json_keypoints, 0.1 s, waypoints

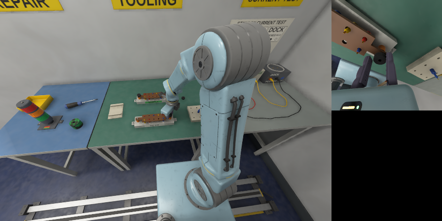R 431 103 65, 0 0 -100, 76 -65 0, 33. Base. Camera 17 177 585, 64 -6 -77, -10 -100 0
{"arm": {"points": [430.8, 102.8, 185.2, 410.9, 120.4, 65.2, 451.1, 86.1, 65.2]}, "base": [0.0, 0.0, 0.000]}

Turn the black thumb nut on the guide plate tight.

{"arm": {"points": [435.0, 108.6, 185.5, 409.1, 114.9, 65.6, 460.7, 104.0, 65.5]}, "base": [-0.2, -0.6, 0.000]}
